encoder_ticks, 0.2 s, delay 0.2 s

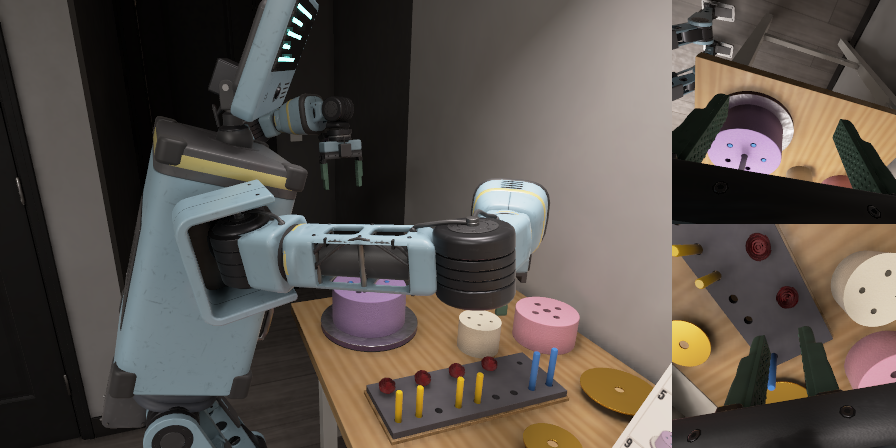R joints 117 50 -98 97 97 -89 -112, 503 -283 1037, 0 1 -100, 35 93 1, 26. L joints 134 63 -95 114 114 -95 -37, 406 284 1155, 0 -16 -99, 100 0 0, 90. Torso joints 473. Base. Camera -67 -913 1478, 33 88 -33, 93 -36 -1
3383,2617,933,3156,3147,1041,770,26,3570,2764,966,3341,3342,971,1625,90,473,0,0,2048

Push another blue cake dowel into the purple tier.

3333,2635,928,3016,3117,1069,560,26,3568,2764,965,3341,3342,972,1625,90,473,0,0,2048
